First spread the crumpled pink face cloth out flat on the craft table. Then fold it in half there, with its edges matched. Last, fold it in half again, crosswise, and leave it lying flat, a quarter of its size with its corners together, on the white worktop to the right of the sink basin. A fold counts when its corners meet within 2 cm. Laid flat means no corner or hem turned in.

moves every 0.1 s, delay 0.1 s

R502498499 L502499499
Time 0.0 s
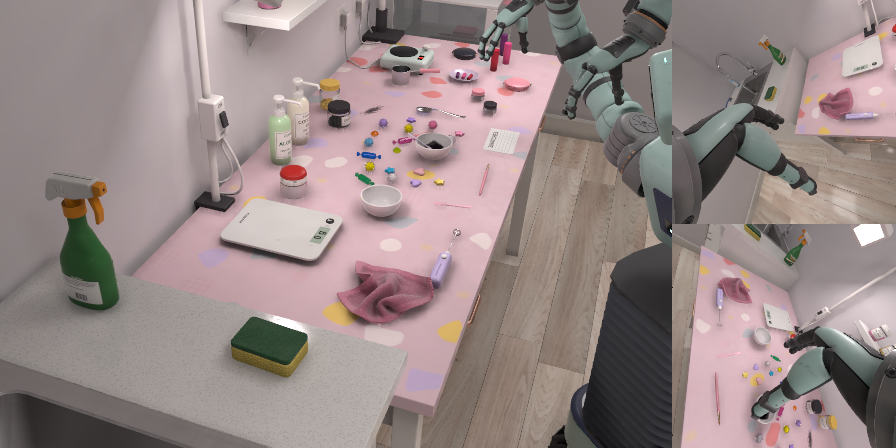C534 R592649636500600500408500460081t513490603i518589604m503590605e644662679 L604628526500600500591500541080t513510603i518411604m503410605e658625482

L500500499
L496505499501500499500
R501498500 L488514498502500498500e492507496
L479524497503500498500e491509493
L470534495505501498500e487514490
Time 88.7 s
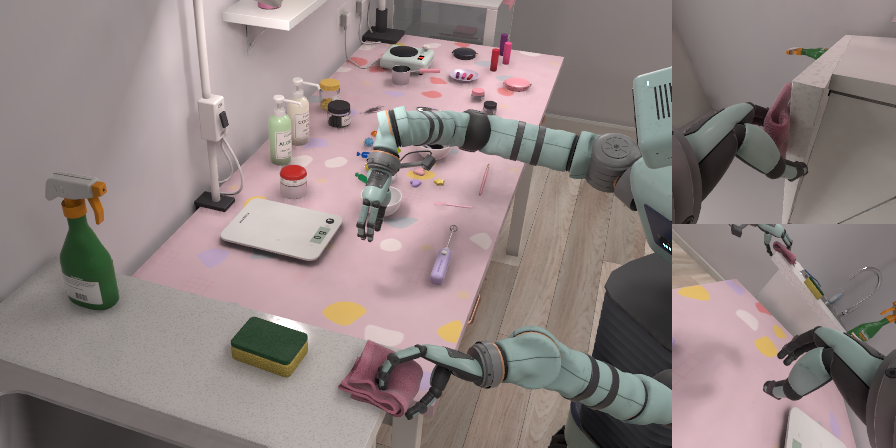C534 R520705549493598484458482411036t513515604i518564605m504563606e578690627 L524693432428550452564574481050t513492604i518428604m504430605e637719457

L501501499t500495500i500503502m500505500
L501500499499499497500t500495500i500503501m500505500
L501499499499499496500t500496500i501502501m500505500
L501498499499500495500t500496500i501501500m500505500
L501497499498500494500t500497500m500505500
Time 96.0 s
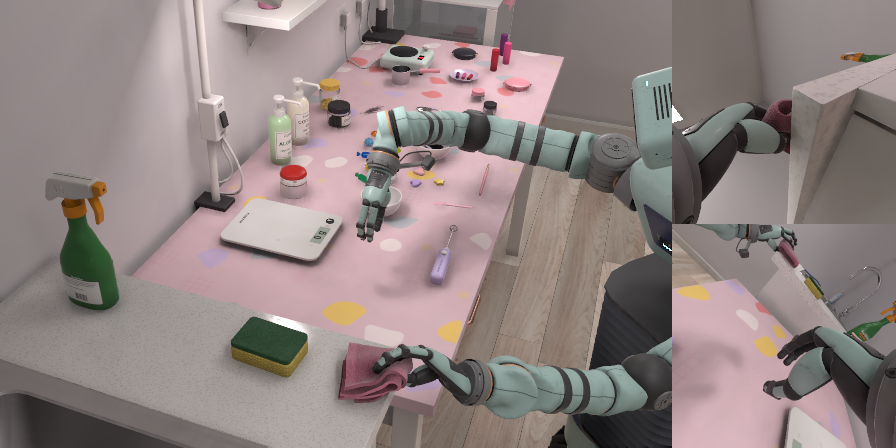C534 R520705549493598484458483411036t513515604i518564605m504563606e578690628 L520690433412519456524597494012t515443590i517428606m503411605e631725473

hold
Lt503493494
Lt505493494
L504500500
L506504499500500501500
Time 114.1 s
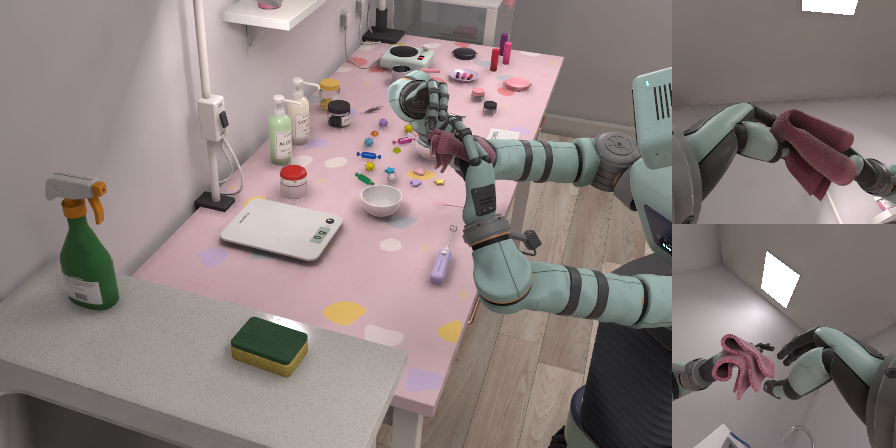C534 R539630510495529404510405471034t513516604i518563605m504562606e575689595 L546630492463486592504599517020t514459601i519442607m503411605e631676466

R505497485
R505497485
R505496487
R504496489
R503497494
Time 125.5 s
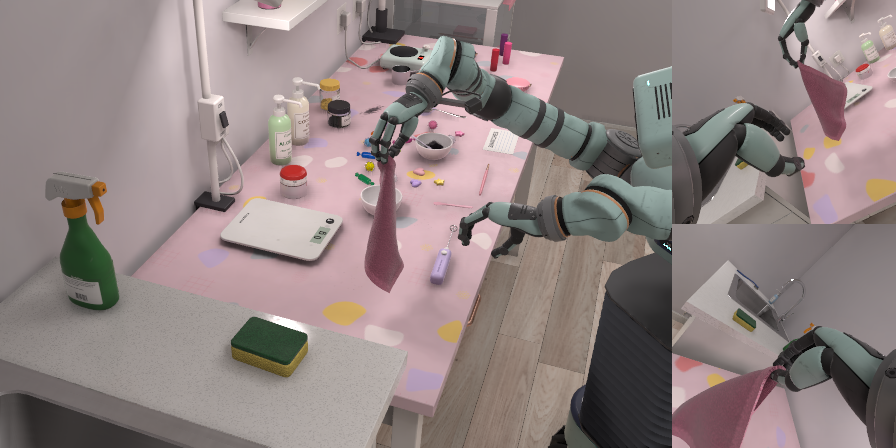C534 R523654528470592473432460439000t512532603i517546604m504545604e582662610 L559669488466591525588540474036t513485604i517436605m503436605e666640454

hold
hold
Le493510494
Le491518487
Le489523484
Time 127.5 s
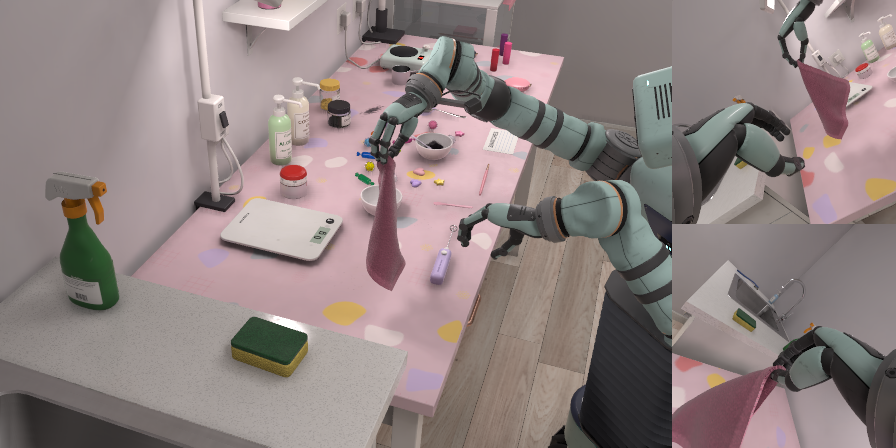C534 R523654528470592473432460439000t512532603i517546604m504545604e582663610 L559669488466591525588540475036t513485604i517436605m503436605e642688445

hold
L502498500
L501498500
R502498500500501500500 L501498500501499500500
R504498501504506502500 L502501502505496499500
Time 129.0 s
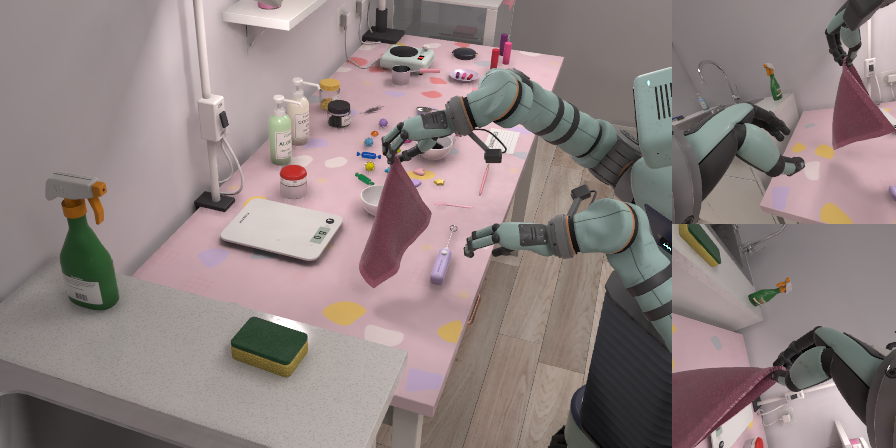C534 R527656531453582534412459476000t512532603i517545604m504545604e588652591 L561676493456574551590532531036t513485604i517436605m503436605e648696440

R505501501510516505500 L503504505512490498500
R505501501508513505500 L503504505510492498500
R504500501507511504500 L503503504509493499500
R503500501506509503500 L503502504507494499500
R503500501504507502500 L502501503505496499500
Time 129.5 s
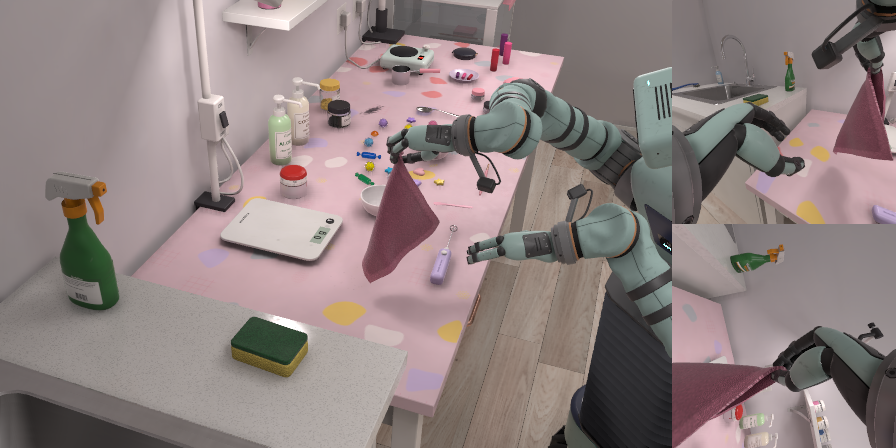C534 R529656532458571556411454492000t511532603i517545604m504545604e592652579 L562679495449564557584522550036t513485604i517436605m503436605e648699439

R503500502502504501500 L501500502
R502499502
L501499501500500500500
L501498501
hold
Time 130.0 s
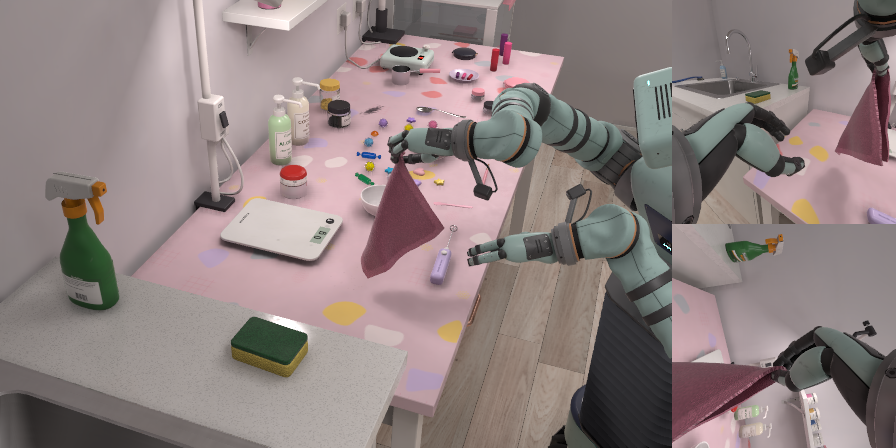C534 R529657532459570559412454494000t511532603i517545604m504545604e592652577 L562679496449563558583520551036t513485604i517436605m503436605e648699439

hold
R502499502
R502499503 L501498502
hold
R501499502
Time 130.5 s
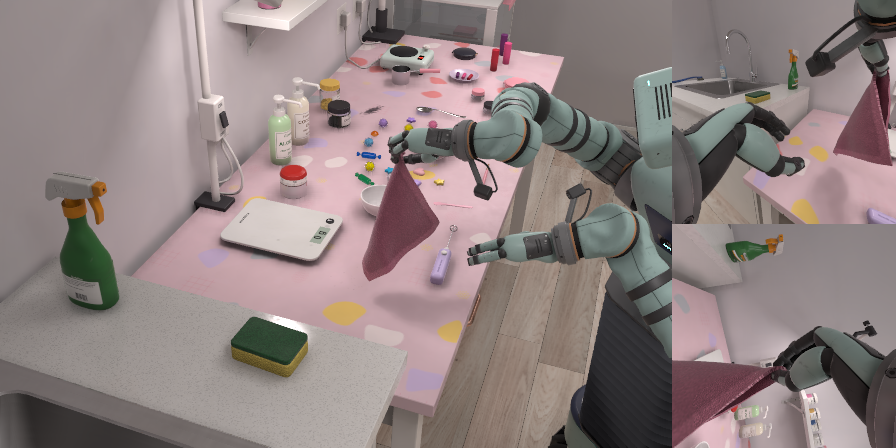C534 R529657532459570559412454494000t511532603i517545604m504545604e592652577 L562679496449563558583520551036t513485604i517436605m503436605e648699440

hold
hold
hold
hold
hold
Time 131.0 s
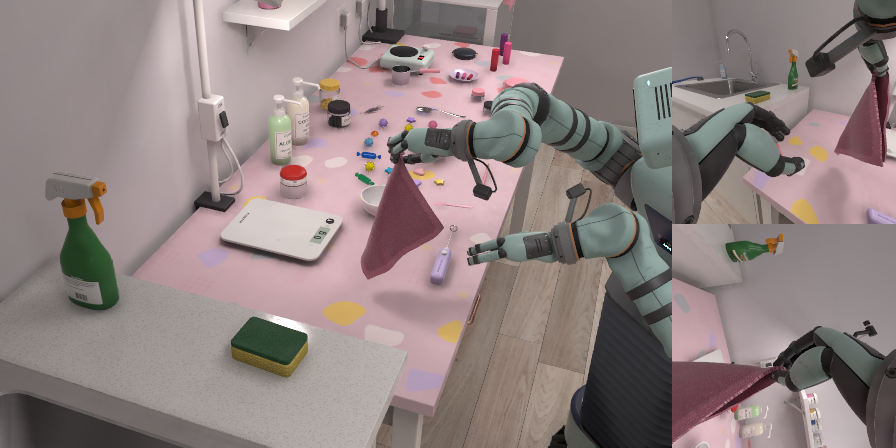C534 R529657532459570559412454494000t511532603i517545604m504545604e592652577 L562679496449563558583520551036t513485604i517436605m503436605e648699440

hold
hold
hold
hold
hold
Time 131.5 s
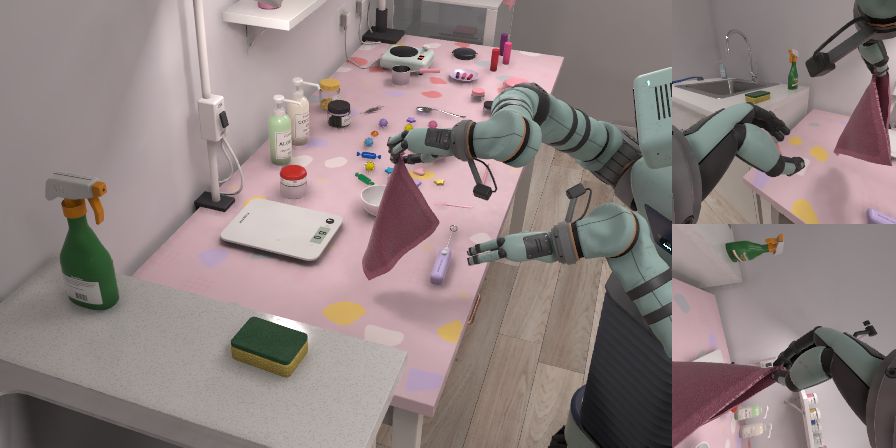C534 R529657532459570559412454494000t511532603i517545604m504545604e592652577 L562679496449563558583520551036t513485604i517436605m503436605e648699440

hold
hold
hold
hold
hold
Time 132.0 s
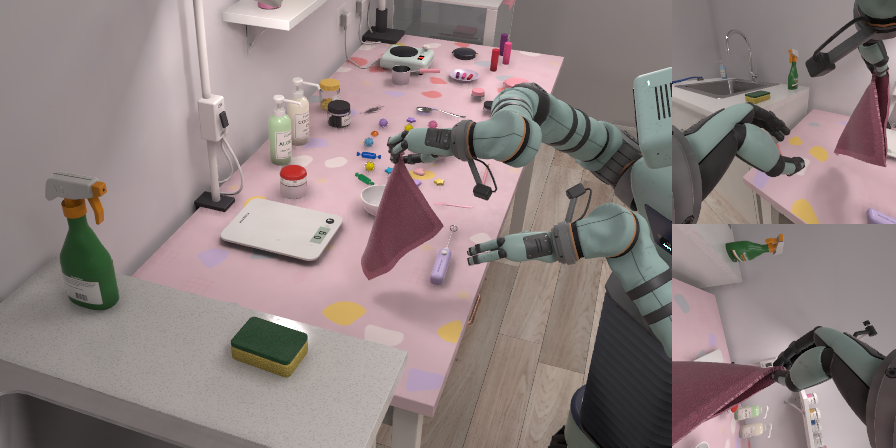C534 R529657532459570559412454494000t511532603i517545604m504545604e592652577 L562679496449563558583520551036t513485604i517436605m503436605e648699440

hold
hold
hold
hold
hold
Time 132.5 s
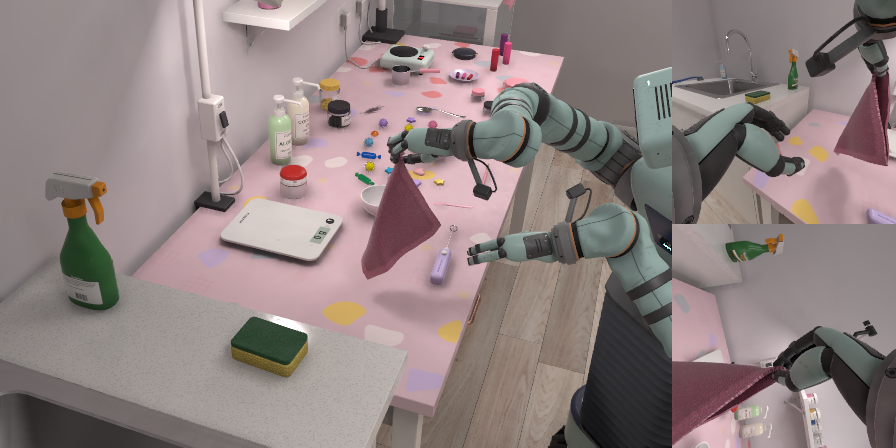C534 R529657532459570559412454494000t511532603i517545604m504545604e592652577 L562679496449563558583520551036t513485604i517436605m503436605e648699440

hold
hold
hold
hold
hold
hold
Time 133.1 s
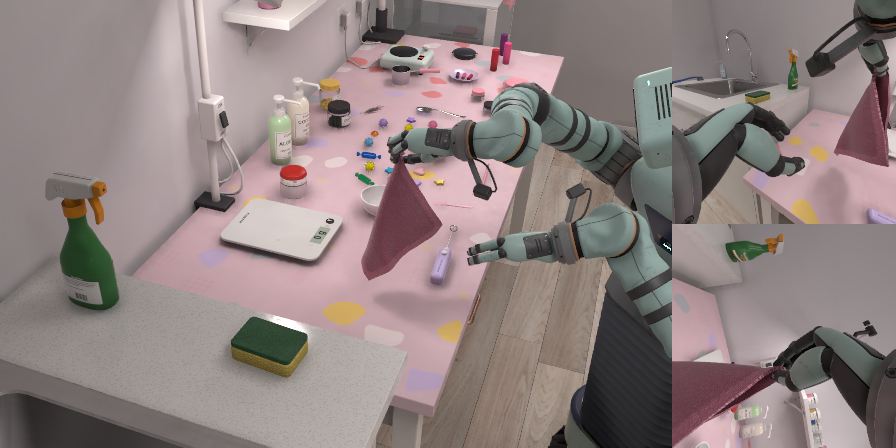C534 R529657532459570559412454494000t511532603i517545604m504545604e592652577 L562679496449563558583520551036t513485604i517436605m503436605e648699440

hold
R503499489495497500500 L508502494494503498500
R504499476491493500500 L516505488489506495500
R506499469489491499500 L520505484486508494500
R505499469489491499500 L520506483485508494500
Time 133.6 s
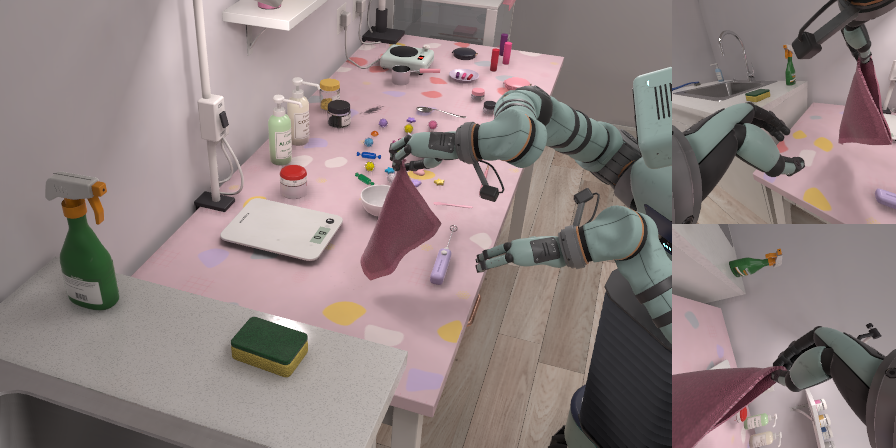C534 R530657523456576547412454492000t511532603i517545604m504545604e594653573 L568682491457574552588522542036t513485604i517436605m503436605e653697436

R504500470488490499500t503513495 L519507484485508494500
R504501470488490499500 L519507485485509494500
R504501470489490499500e506504486 L519507485485509494500
R505501470489490499500e506503487 L518507484485508495500
R505501470488490500500 L518507484485508495500
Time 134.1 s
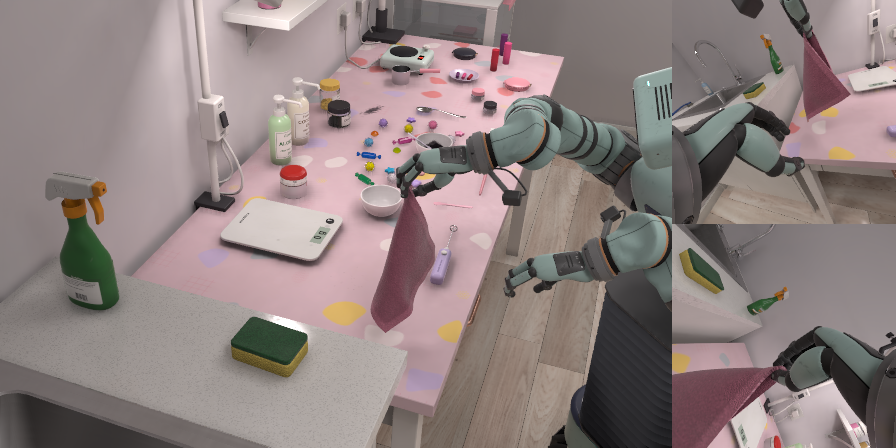C534 R532659504451585521413454485000t512532603i517545604m504545604e597654566 L579687481473590534596521520036t513485604i517436605m503436605e661693430

R505501471489490500500 L517508485485509496500
R504502474490491500500 L515509486486509497500e508504496
R504502477490492500500 L513507487487507497500e507504496
R503502481492493500500 L511506489489506497500
R503501486494494500500 L509504492491505498500
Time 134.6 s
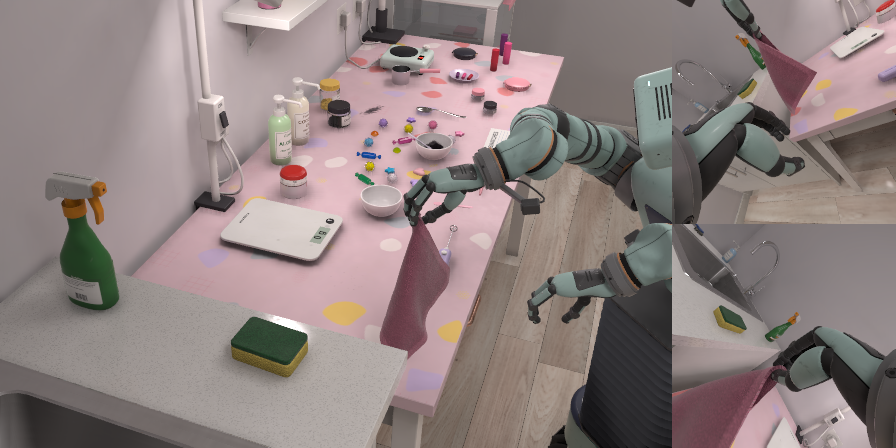C534 R533660488450587498415451480000t512533603i517546604m504545604e598657562 L587693472482598513598518501036t513485604i517436605m503436605e667693427

R503499493 L506501497
hold
R501499502499500500500
hold
L500499501499500500500
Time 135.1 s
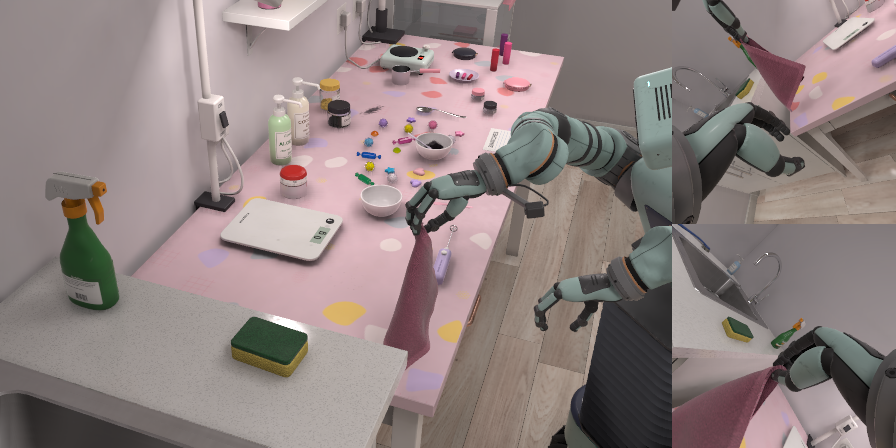C534 R534661485451587493416450479000t512533603i517546604m504545604e599658561 L588694471483598510599517498036t513485604i517436605m503436605e669692427

hold
hold
hold
hold
hold
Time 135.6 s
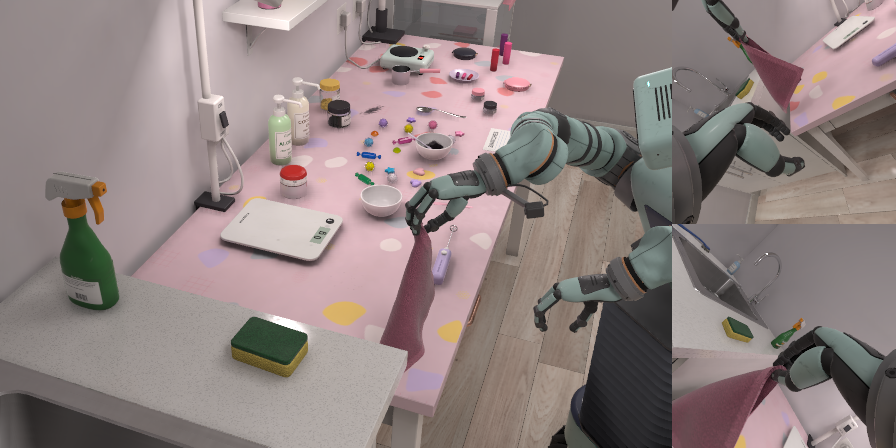C534 R534661485451587493416450479000t512533603i517546604m504545604e599658561 L588694471483598509599517498036t513485604i517436605m503436605e669692427

hold
hold
hold
hold
hold
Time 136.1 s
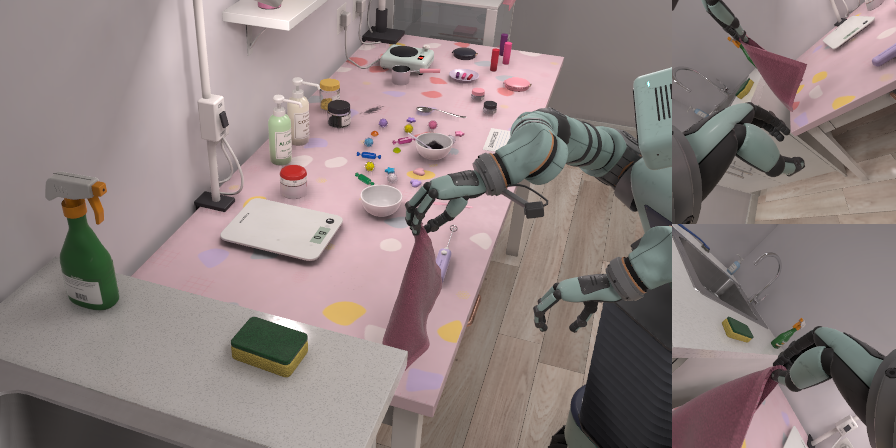C534 R534661485451587493416450479000t512533603i517546604m504545604e599658561 L588694471483598509599517498036t513485604i517436605m503436605e669692427

hold
hold
hold
hold
hold
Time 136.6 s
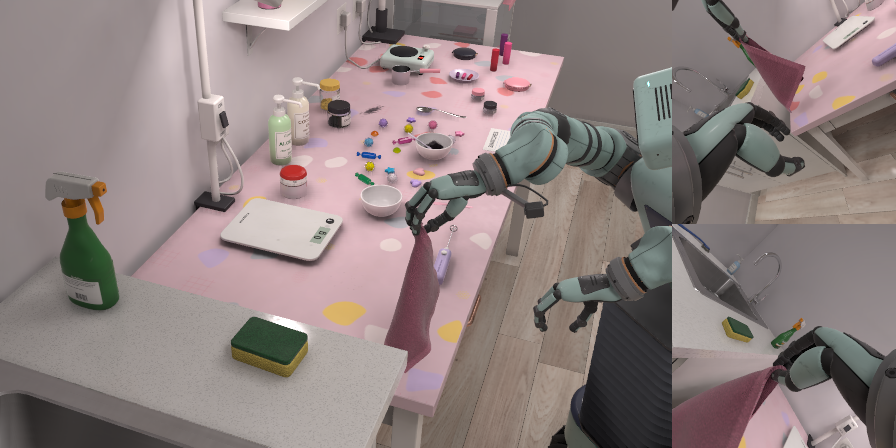C534 R534661485451587493416450479000t512533603i517546604m504545604e599658561 L588694471483598509599517498036t513485604i517436605m503436605e669692427

hold
hold
hold
hold
hold
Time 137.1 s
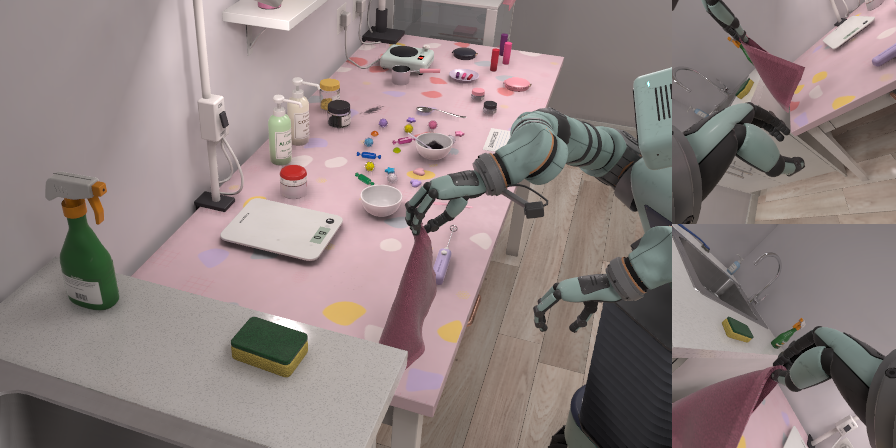C534 R534661485451587493416450479000t512533603i517546604m504545604e599658561 L588694471483598509599517498036t513485604i517436605m503436605e669692427

hold
hold
hold
hold
hold
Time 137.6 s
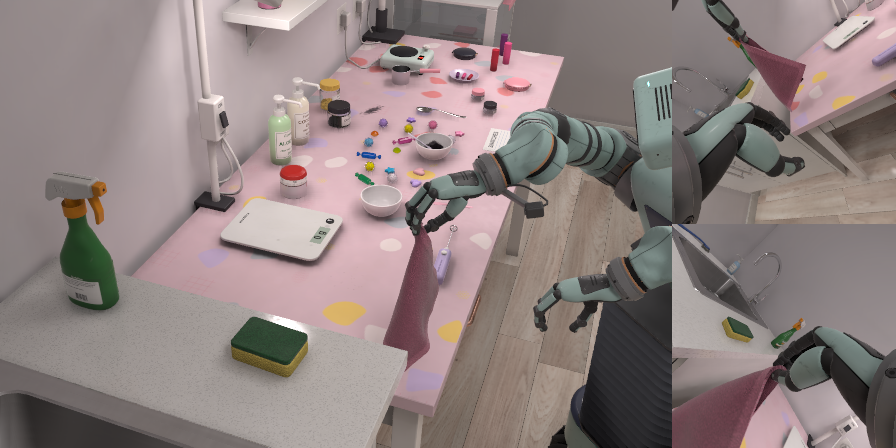C534 R534661485451587493416450479000t512533603i517546604m504545604e599658561 L588694471483598509599517498036t513485604i517436605m503436605e669692427

hold
hold
hold
hold
hold
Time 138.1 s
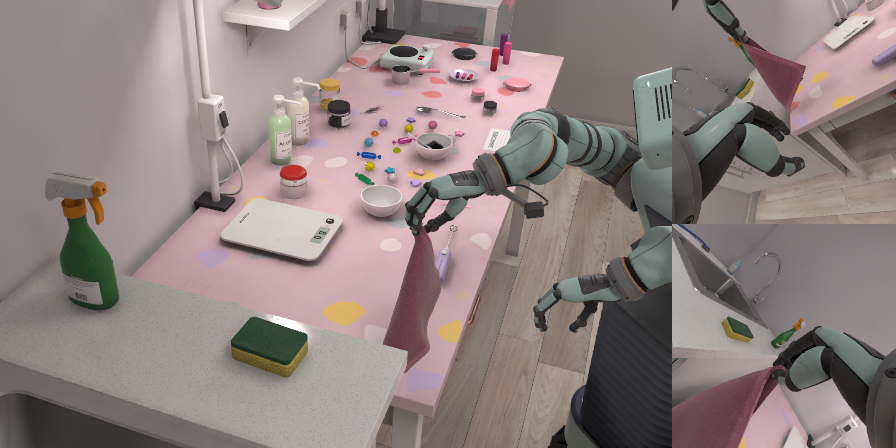C534 R534661485451587493416450479000t512533603i517546604m504545604e599658561 L588694471483598509599517498036t513485604i517436605m503436605e669692427

hold
hold
hold
hold
hold
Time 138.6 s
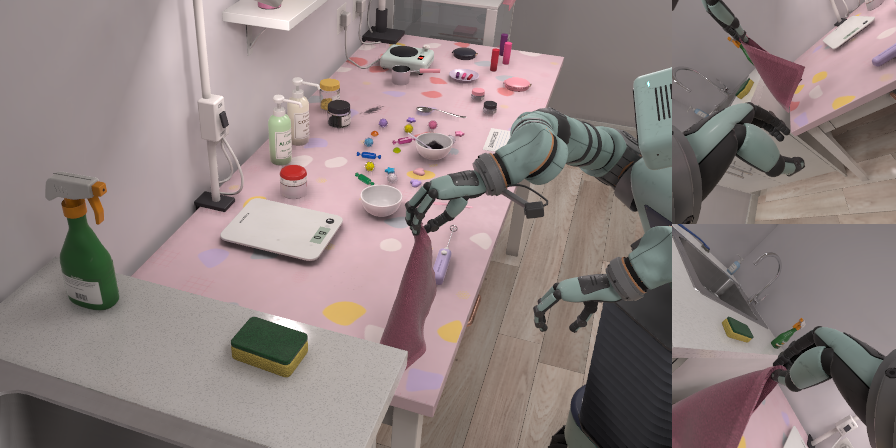C534 R534661485451587493416450479000t512533603i517546604m504545604e599658561 L588694471483598509599517498036t513485604i517436605m503436605e669692427

hold
hold
hold
hold
hold
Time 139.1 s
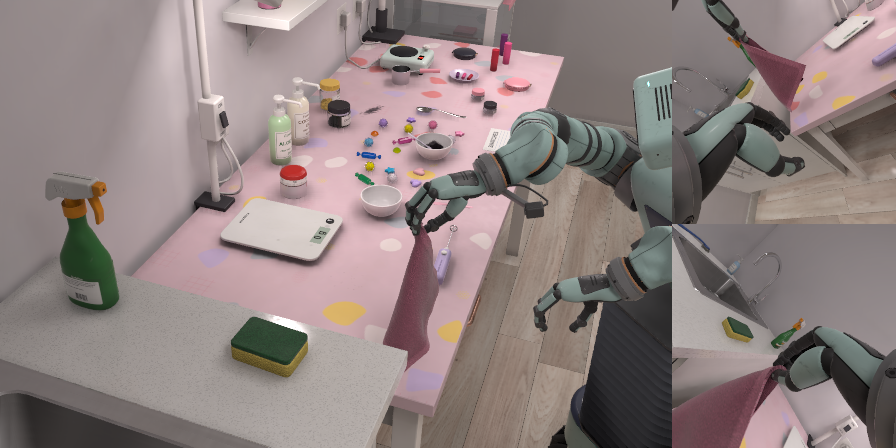C534 R534661485451587493416450479000t512533603i517546604m504545604e599658561 L588694471483598509599517498036t513485604i517436605m503436605e669692427

hold
hold
hold
hold
hold
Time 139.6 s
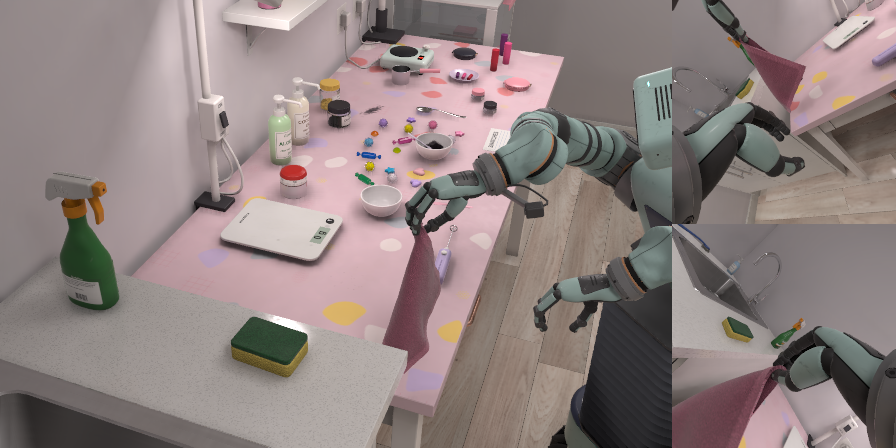C534 R534661485451587493416450479000t512533603i517546604m504545604e599658561 L588694471483598509599517498036t513485604i517436605m503436605e669692427

hold
R503500505504504503500
R505502507508508507500
R506503507509510509500 L501498501
R506504508510511508500
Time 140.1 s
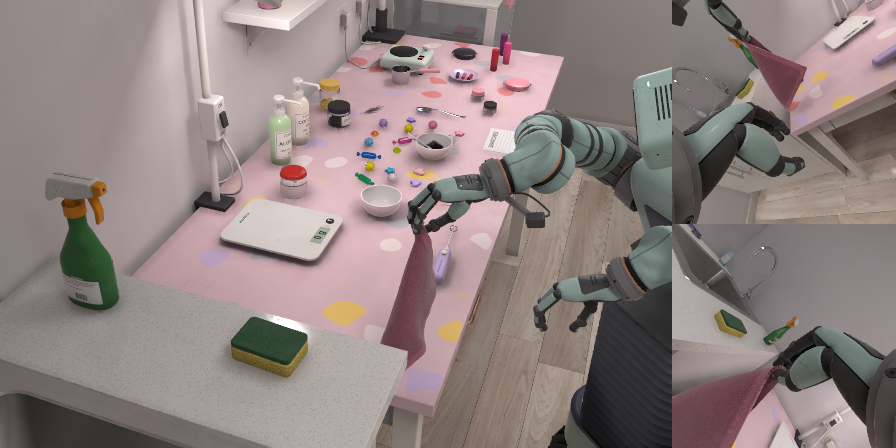C534 R535662487443582507418445483000t512533603i517546604m504545604e600658558 L588694471483598509599517498036t513485604i517436605m503436605e669692427

R504504509510511507500
R503505510509510507500
R501510513507510503500
R497515517504511498500
R493519521502510495500
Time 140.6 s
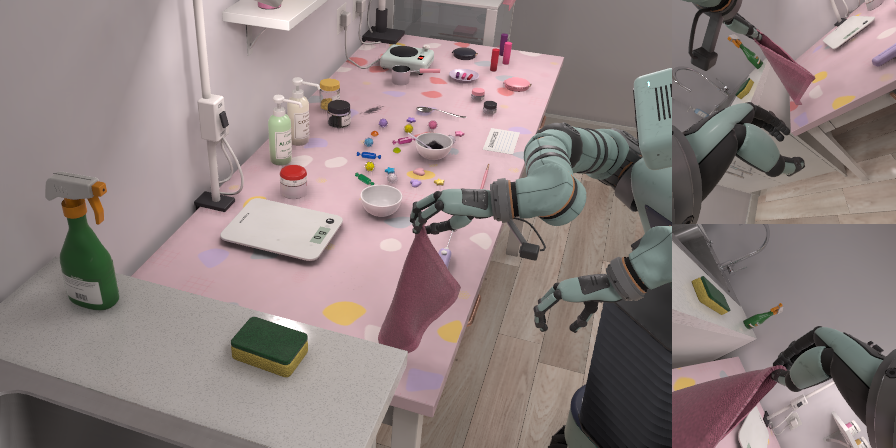C534 R535667493441575530420441491000t511533603i517546604m504545604e603663553 L588694471483598509599517498036t513485604i517436605m503436605e669692427

R490522524501508493500
R490523525499504493500e482504516
R491522525498501493500
R491521524497500494500
R491521522497499494500
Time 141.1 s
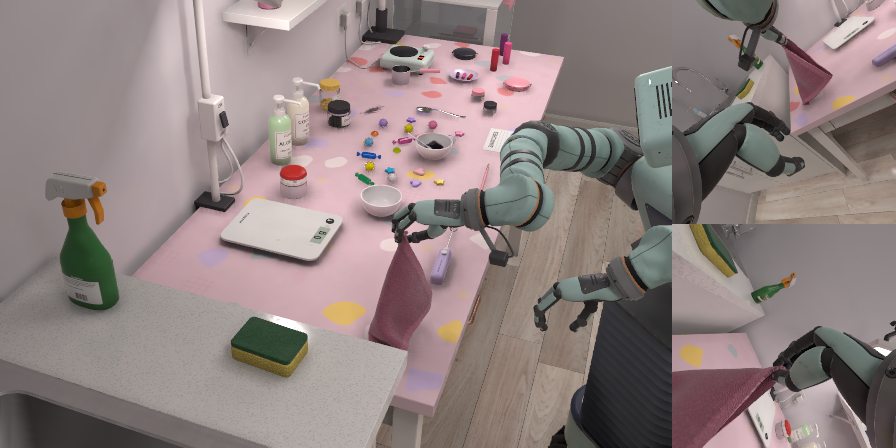C534 R529679505452581533413450497000t511533603i517545604m504545604e595664561 L588694471483598509599517498036t513485604i517436605m503436605e669692427

R492518519498499495500
R494513516498499496500
R498506510
hold
hold
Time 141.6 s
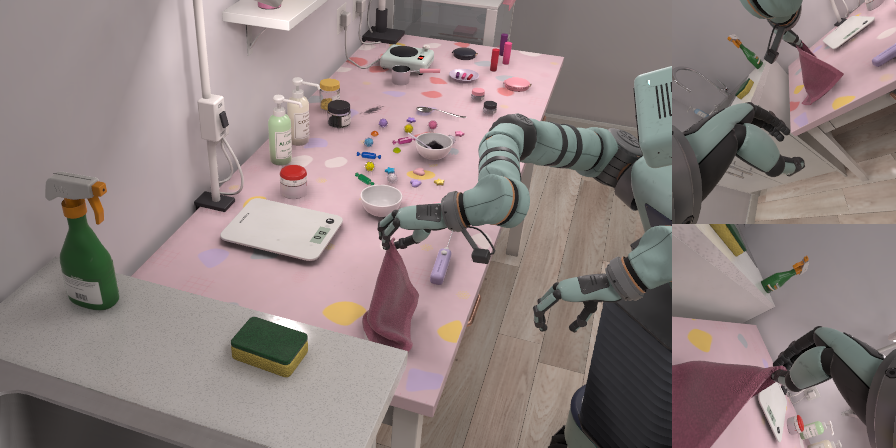C534 R526687512457585530410456497000t511532603i517545604m504545604e587666572 L588694471483598509599517498036t513485604i517436605m503436605e669692427

L501498501
hold
hold
hold
hold
